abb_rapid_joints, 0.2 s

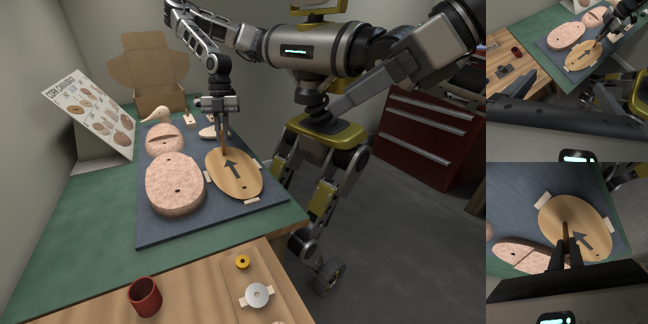R joints -59 140 52 141 -105 50 -125, 315 -101 894, 21 23 -95, -72 69 0, 11. L joints -12 72 51 127 -57 88 -30, 311 280 1092, 33 -66 -67, -92 -38 -8, 110. Torso joints 364. Base. Camera 629 454 1197, -48 -69 -54, -80 60 -6
T_ROB_R: MoveAbsJ [-59.3,139.8,51.6,140.8,-104.7,49.7,-124.7], vmax, fine, tool0;
T_ROB_R: g_MoveTo 10.8;
T_ROB_L: MoveAbsJ [-11.5,71.8,51.0,127.2,-57.2,88.4,-30.1], vmax, fine, tool0;
T_ROB_L: g_MoveTo 110.0;
Set_torso [364.3];
Set_base [0.0,0.0,0.0];

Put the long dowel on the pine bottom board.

T_ROB_R: g_MoveTo 35.8;
Set_base [-0.1,0.0,0.0];
